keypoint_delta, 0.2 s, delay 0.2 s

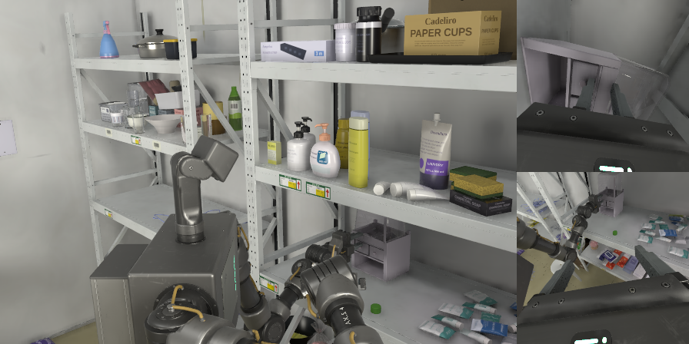R 158 569 1093, 23 44 87, 97 -11 -20, 110. L 337 737 1752, 77 0 64, 0 -100 0, 30. Camera 867, -1 26 97, 100 4 0

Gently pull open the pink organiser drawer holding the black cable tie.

R500500500 L499490498504531505491539495
